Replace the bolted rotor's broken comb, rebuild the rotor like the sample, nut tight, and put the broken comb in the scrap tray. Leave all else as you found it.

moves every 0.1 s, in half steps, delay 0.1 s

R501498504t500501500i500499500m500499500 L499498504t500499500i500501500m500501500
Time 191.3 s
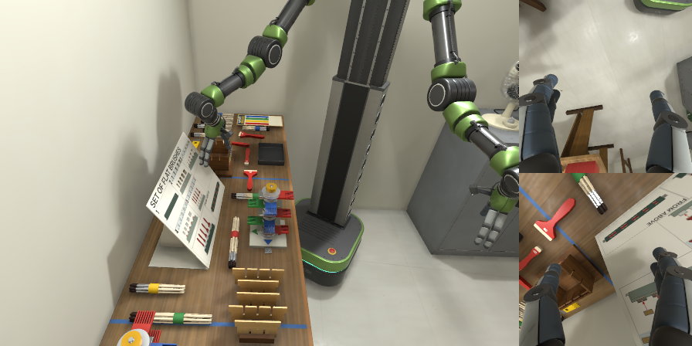C536 R469654492500600500445500417126t500425646i512574647m488574647e513568538 L679654402500600500555500583126t500575645i512426647m488426647e659578472

R510502495498480499500t500509500i500491500m500491500 L489510501496488505500t500491500i500509500m500509500
R527508481498452501500t500512500i500488500m500488500 L469530499488468511500t500488500i500512500m500512500
R546510465497420503500t500511500i500489500m500489500 L448544501483446516500t500489500i500511500m500511500
R564508458497400503500t500510499i500490499m500490499 L431548507478426519500t500489500i500511500m500511500
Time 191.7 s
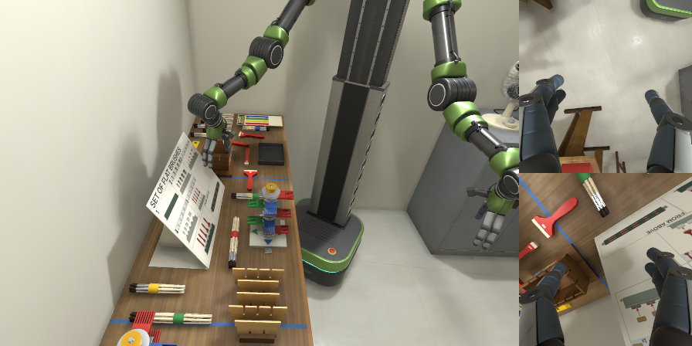C536 R471655490500600499459499409112t500435646i512564647m488564647e515568538 L676657402497600496546505589112t500566646i512436647m488436647e659578471

R580496461495390503500t500511500i500489500m500489500 L418538517474414517500t500489500i500511500m500511500
R594480469495388503500t500511500i500489500m500489500 L410522530474406517500t500489500i500511500m500511500
R608460480498390501500t500512500i500488500m500488500 L403498546477402514500t500489500i500511500m500511500
R619444487499394502500t500511500i500489500m500489500 L399476560482402511500t500489500i500510500m500510500
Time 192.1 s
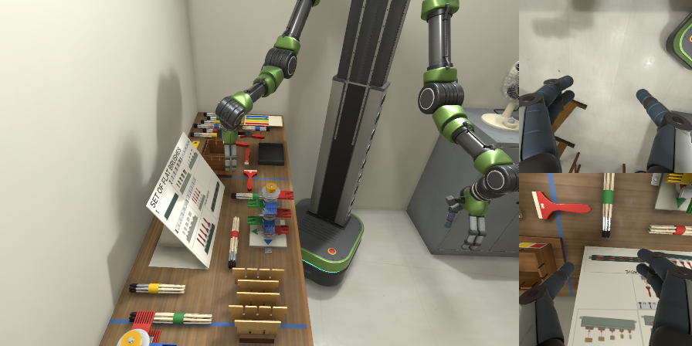C536 R485654482500600496521496402087t500447646i512551647m488551647e529578540 L662663404494598479497521598087t500553646i512448647m488448647e657585481

R627432494499398502500t500511500i500489500m500489500 L396452571489406509500i500506500m500506500
R635424496500402500500t500511500i500488500m500488500 L398436578495410509500t500498500
R638418497502406501500t500512500i500488500m500488500 L400418583501416511500t500494499i500505499m500505499
R642414498502410501500t500501500i500499500m500499500 L403406588505422512500t500483498i500514499m500514499
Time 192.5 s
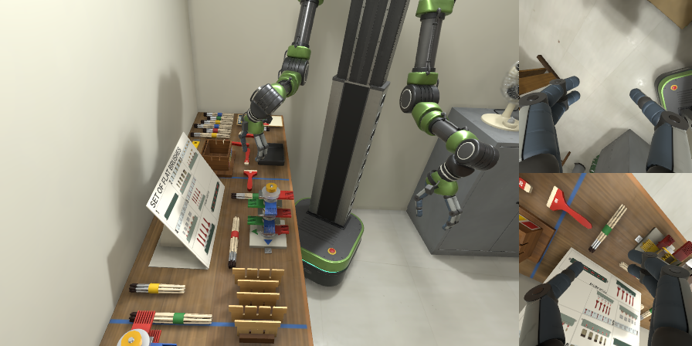C536 R507642481501600496573497432060t500461646i512538647m488538647e545589552 L645655415504596471445526580072t500545646i512456647m488456647e652594501

R644412501501412502500t500510498i500492499m500492499 L406396591509428513500t500494500i500504500m500504500
R643410503502412501500t500505500i500496500m500496500 L410388592512436516500t500505500i500497500m500497500
R643410503502414501500t500511498i500491499m500491499 L414382594514442517500
R641410502502414501500t500521494i500483496m500483496 L417378592515446519500t500507500
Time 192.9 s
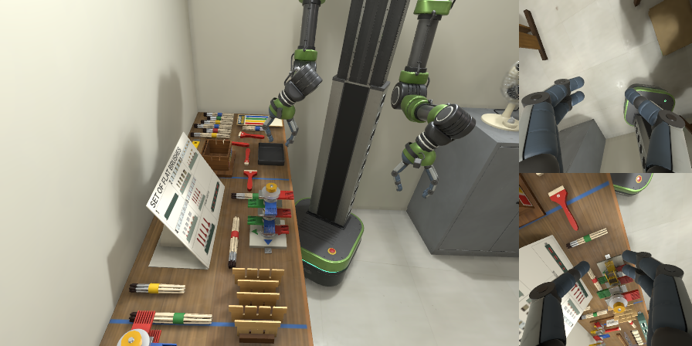C536 R531627481501600498597499477045t500469645i512531647m488531647e556593560 L629638430507597478416517551062t500539645i512460646m488460646e650598516

R637414503501416502500t500499500i500500501m500500501 L419380591515450519500
R631416501499420502500t500493502i500504501m500504501 L424382588513454520500
R622422503500426500500 L430388582511460520500
R610430503500434500500 L438398576509464519500
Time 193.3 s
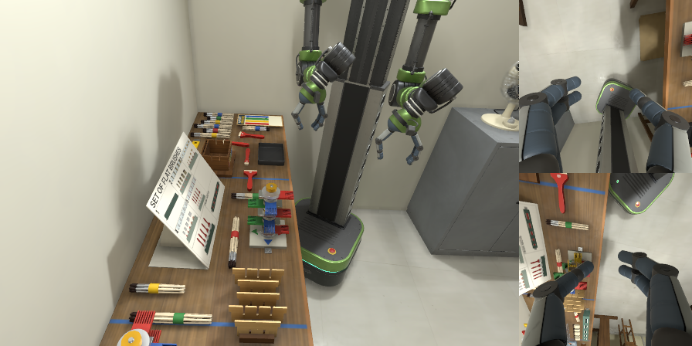C536 R554612481500600499597501526038t500472645i512527647m488527647e562594563 L615618445501599487403504525069t500544645i512458646m488458646e650598523

R580448503500450500500 L454424555508474515500
R545470503 L473458534
L490484514503494503500
hold
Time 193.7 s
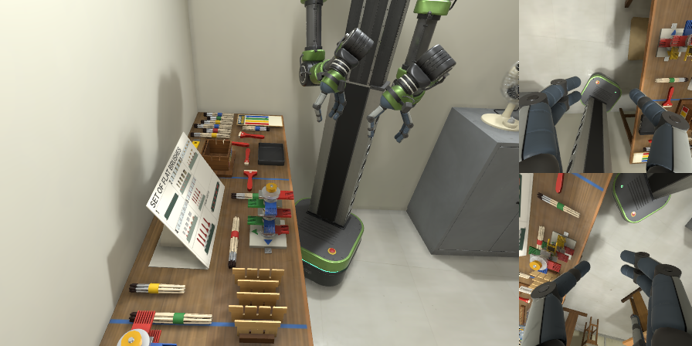C536 R567604481499600499586501551043t500469646i512529647m488529647e566594562 L608606454495599491401496512069t500544645i512457646m488457646e650598526

hold
hold
hold
hold
R501498504 L501498504
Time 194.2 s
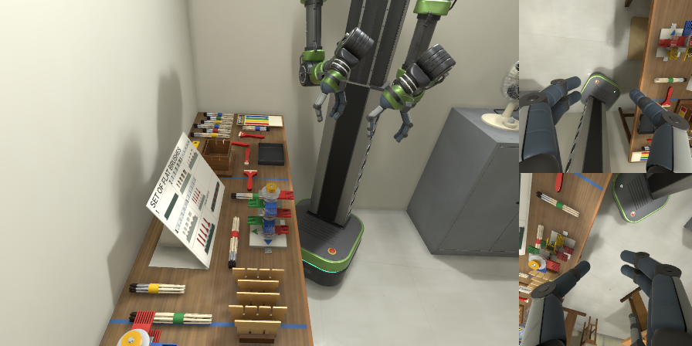C536 R567604481500600499586501551043t500469646i512529647m488529647e566594562 L608606453495599491401496511069t500544645i512457646m488457646e650598526

R500498506 L500498506
hold
hold
hold
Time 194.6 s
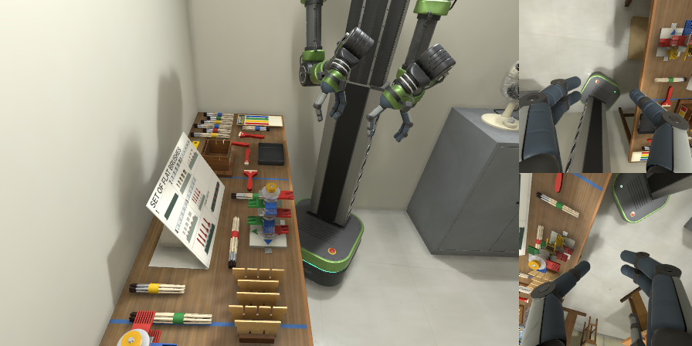C536 R567604481500600499586501551043t500469646i512529647m488529647e566594562 L608606454495599491401496511069t500544645i512457646m488457646e651598526

hold
B503504495
B507511487
B512520478
B517527470
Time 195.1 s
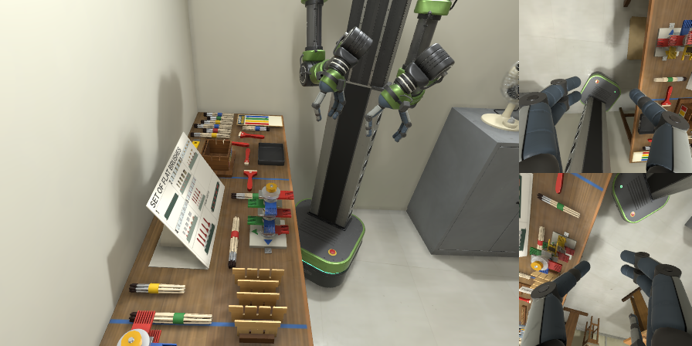C536 R566604480500600498587501549043t500469646i512529647m488529647e567594561 L606606452495599491401496513069t500544645i512457646m488457646e651598523

B522533462
B526539456
L501500496 B529545450
B533549444
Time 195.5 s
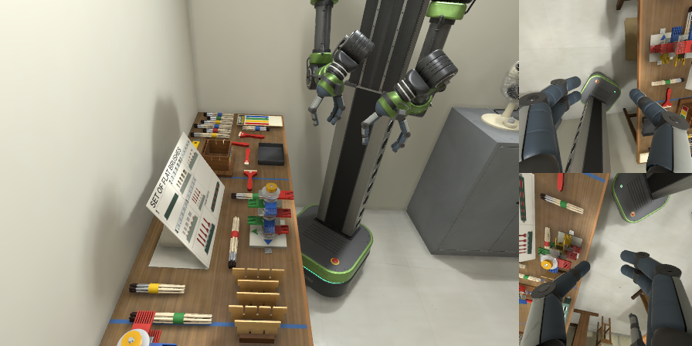C536 R562604469500600499593501538043t500469646i512529647m488529647e572594551 L598606437494599492403496525069t500544645i512457646m488457646e651598505

B536552439
B538554436
B539556433
B540557432
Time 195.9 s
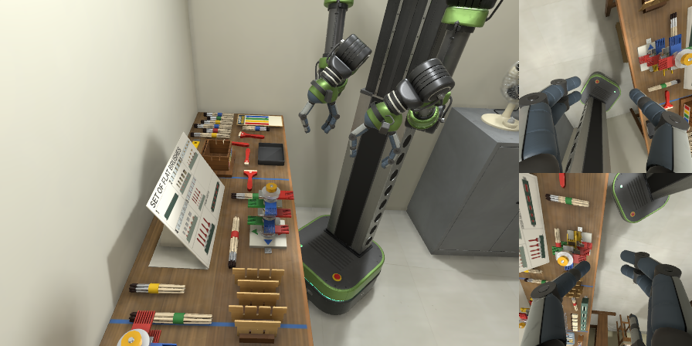C536 R553604455499600499598501520043t500469646i512529647m488529647e577594534 L582606416492599493410496543069t500544645i512457646m488457646e647598474

B540558433
B539557434
B537555436
B535551440
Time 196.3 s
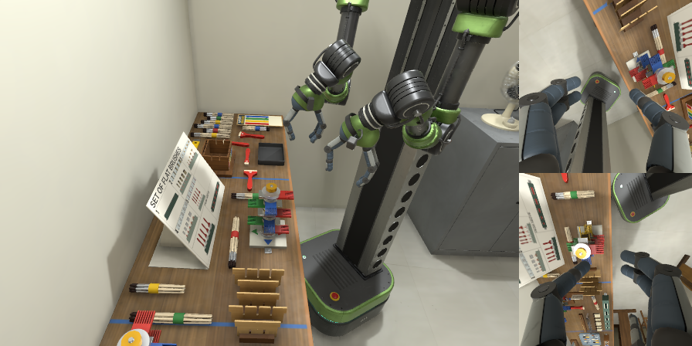C536 R540604441499600499600501500043t500469646i512529647m488529647e580594515 L561606397491599495420496560069t500544645i512457646m488457646e635598442

B533548444
B530543449
B525538456
L503498505 B521532464
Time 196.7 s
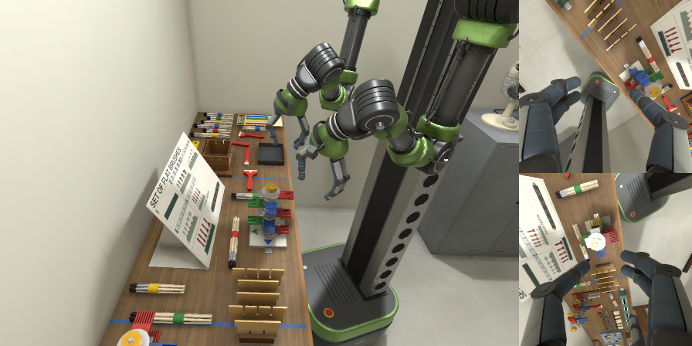C536 R527604433499600499599501484043t500469646i512529647m488529647e579594498 L541606386491600497431496572069t500544645i512457646m488457646e621598417

B516526471
B512518479
B507511487
hold
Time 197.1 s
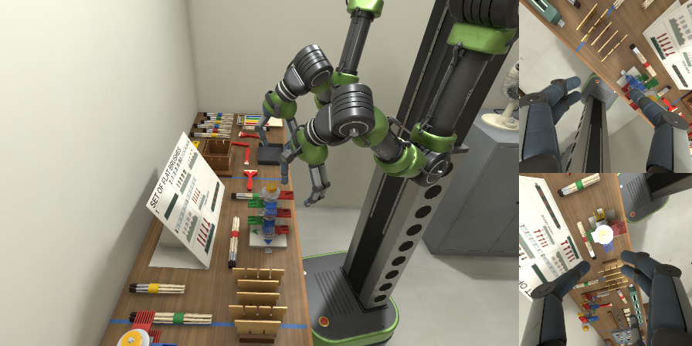C536 R520604430499600500597501476043t500469646i512529647m488529647e577594490 L530606382490600498437496577069t500544645i512457646m488457646e612598405

hold
hold
hold
hold
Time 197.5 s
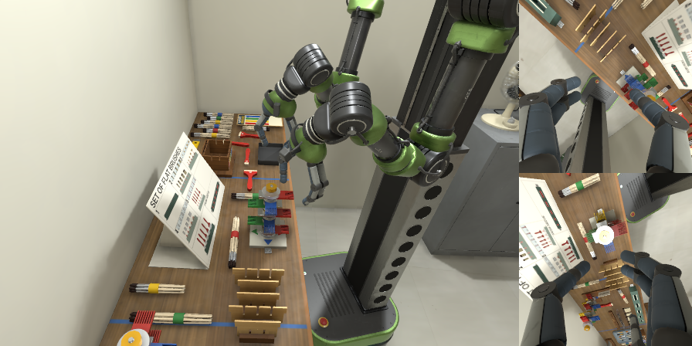C536 R520604431499600499597501476043t500469646i512529647m488529647e577594489 L530606383490599497437496578069t500544645i512457646m488457646e611598404

hold
hold
hold
hold
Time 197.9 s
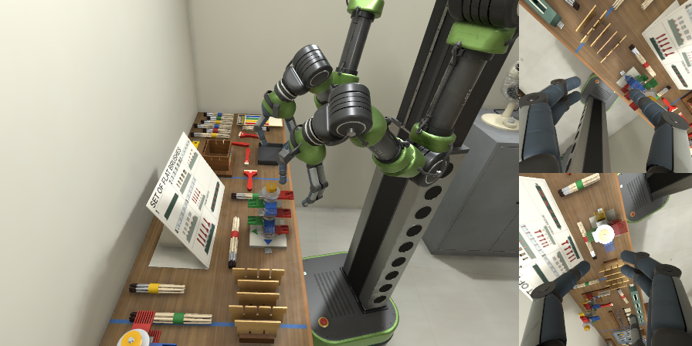C536 R520604430499600499597501476043t500469646i512529647m488529647e576594489 L530606382490599498437496578069t500544645i512457646m488457646e611598403

hold
R503504503 L503502503
R501516502e498516499 L501516502e498516499
R500532500e498534499 L500532500e498534499
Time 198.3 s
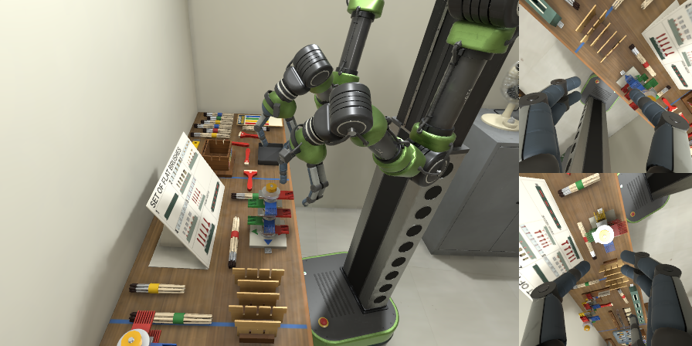C536 R520604430499600499597501476043t500469646i512529647m488529647e577594489 L530606382490599498437496578069t500544645i512457646m488457646e611598403

R499548502e500548500 L499550502e500548500
R501560502e501554502 L501560502e504552501
R501562502e503554505 L501562502e505554504
R503558503e501554502 L503558503e504552501
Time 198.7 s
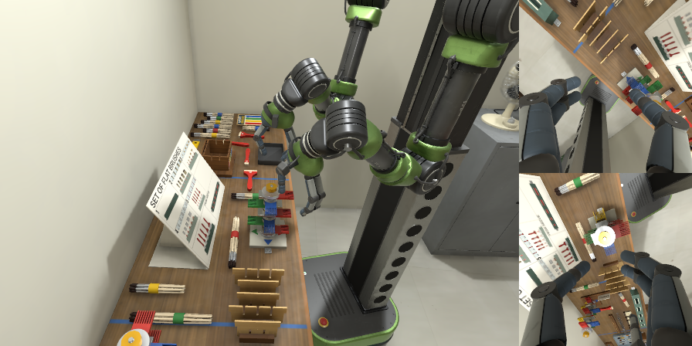C536 R520613430499600499597501476043t500469646i512529647m488529647e577601489 L530615382490599498437496578069t500544645i512457646m488457646e611605404

R503552503e500552500 L503550503e500552500
R503548503e498552499 L504548501e498552499
R502550501e498552499 L502550501e498552499
R502550501e499552498 L502550501e498552499
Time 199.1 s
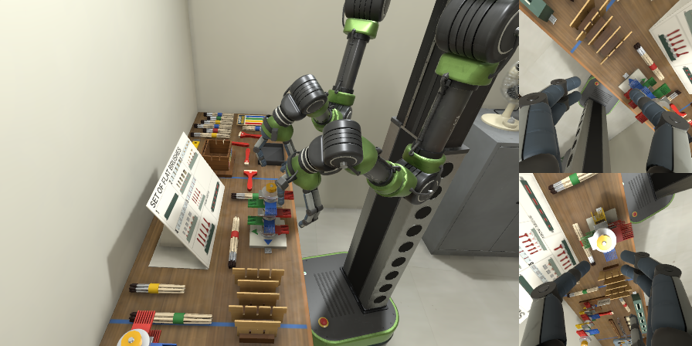C536 R520623430499600499597501476043t500469646i512529647m488529647e577610489 L530624382490599498437496578069t500544645i512457646m488457646e612614404

R502550501e499552498 L501550502e498552499
R501548502e499552498 L501548502e496552499
R501542502e497550495 L501542502e493552496
R501528502e495542494 L501528502e491544495
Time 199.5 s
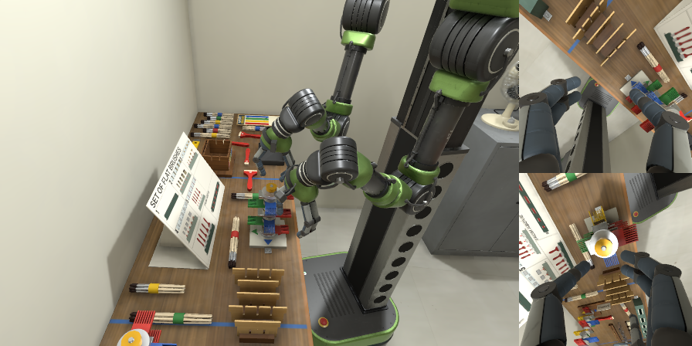C536 R520631430499600499597501476043t500469646i512529647m488529647e577619489 L530633382490599498437496578069t500544645i512457646m488457646e612623404

hold
hold
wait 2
R502498507500502500500
R500496513
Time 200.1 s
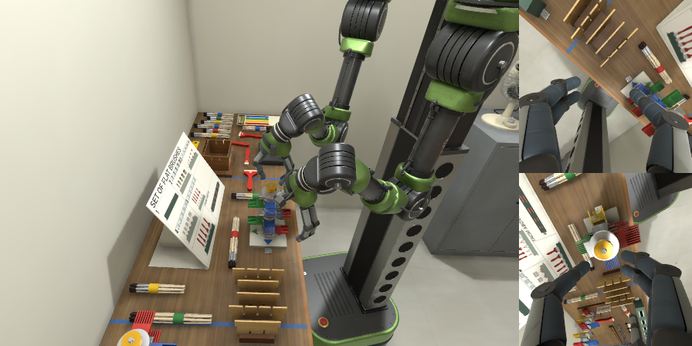C536 R520634430499600499597501476043t500469646i512529647m488529647e576624488 L530636382490599498437496578069t500544645i512457646m488457646e611628403

R500498515501504498500
R500504515501504498500
R501520511
R502538509
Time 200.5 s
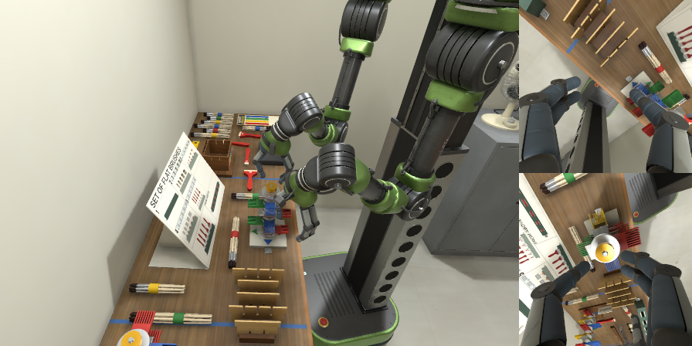C536 R520634432500600499597500474043t500469646i512529647m488529647e576624489 L530636382490599498437496578069t500544645i512457646m488457646e611628403

R503546505
R501542502
R501532502
R502522501500500500500t500504500i500496500m500496500
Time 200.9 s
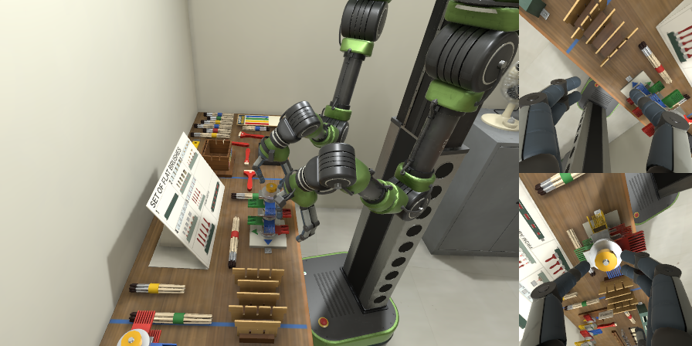C536 R520640433500600500596500473043t500469646i512529647m488529647e578625492 L530636382490599498437496578069t500544645i512457646m488457646e611628403

R501514502t500505500i500495500m500495500
R501508502t500505500i500495500m500495500
Rt500505500i500495500m500495500
Rt500505500i500495500m500495500
